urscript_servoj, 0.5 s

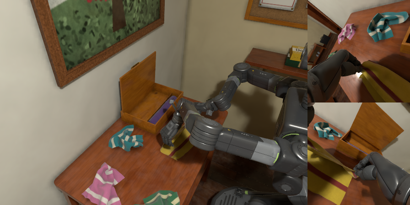R joints 86 30 -95 117 30 -86 101, 501 -55 101, 22 7 -97, 97 -13 21, 0, tips 15 43 124, 25 50 126, 3 48 126, -12 47 121, -28 49 109. L joints 109 21 -119 88 81 -84 121, 541 154 95, -12 -9 -99, -55 -83 14, 0, tips 15 -46 125, 20 -57 127, 3 -48 126, -12 -47 122, -28 -49 109. Torso joints 263. Camera 237 894 982, 37 -69 -62, -88 -47 0
servoj([1.4939, 0.5267, -1.6583, 2.0400, 0.5172, -1.5021, 1.7545]) # right
rq_move(255) # right
set_thumb([0.015, 0.043, 0.124]) # right
set_index([0.025, 0.050, 0.126]) # right
set_middle([0.003, 0.048, 0.126]) # right
set_ring([-0.012, 0.047, 0.121]) # right
set_little([-0.028, 0.049, 0.109]) # right
servoj([1.9039, 0.3737, -2.0823, 1.5312, 1.4210, -1.4673, 2.1124]) # left
rq_move(255) # left
set_thumb([0.015, -0.046, 0.125]) # left
set_index([0.020, -0.057, 0.127]) # left
set_middle([0.003, -0.048, 0.126]) # left
set_ring([-0.012, -0.047, 0.122]) # left
set_little([-0.028, -0.049, 0.109]) # left
set_torso([0.263])

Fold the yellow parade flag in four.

servoj([1.4317, 0.4433, -1.7242, 2.0862, 0.3853, -1.6767, 1.8688]) # right
set_thumb([0.017, 0.065, 0.115]) # right
set_index([0.020, 0.036, 0.120]) # right
set_middle([0.005, 0.041, 0.123]) # right
servoj([1.8956, 0.4155, -2.1210, 1.6328, 1.3907, -1.4225, 2.2350]) # left
set_thumb([0.017, -0.070, 0.115]) # left
set_index([0.019, -0.039, 0.120]) # left
set_middle([0.004, -0.041, 0.122]) # left
set_torso([0.261])
